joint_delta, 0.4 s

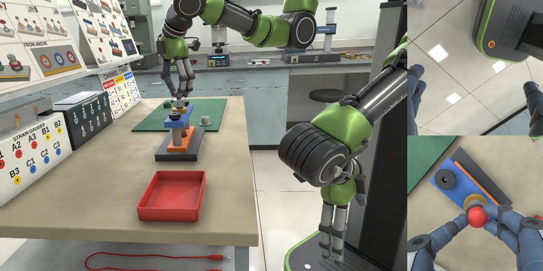R joints 5 12 100 -37 -98 -115, 540 -321 963, 0 3 -100, -18 98 3, 17, tips 0 -16 144, 12 19 147, -12 17 146. L joints -13 27 32 16 -114 25, 418 115 740, -30 7 -95, -94 -19 28, 126, tips 0 75 145, 12 -74 147, -12 -74 147. Torso joints 716. Base. Camera 884 341 1114, -50 -79 -36, -83 55 -5

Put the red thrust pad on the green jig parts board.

R553495550514493434485t500511496i500489496m500491497 L500499501500500501500 B500500500
